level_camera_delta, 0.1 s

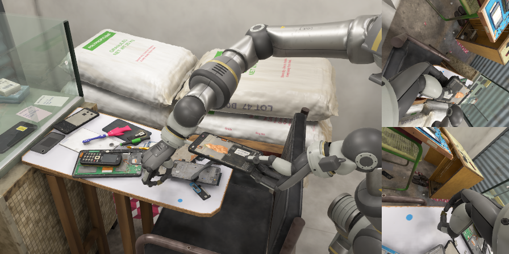R -83 612 625, -2 100 0, -86 -2 -52, 4, tips 14 27 90, 16 48 92, 5 37 54, -9 35 49, -18 34 44. L 112 432 497, -87 -6 49, 14 -98 13, 0, tips 13 -33 104, 17 -47 106, 3 -45 105, -11 -42 102, -23 -41 92. Camera 644, 0 57 82, 100 0 0

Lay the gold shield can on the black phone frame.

R510451493500494500496t501505498i501495498m500500500r500500500l500500500 L500500500500500500500t501481492i499514494m500504498r501503499l500499500
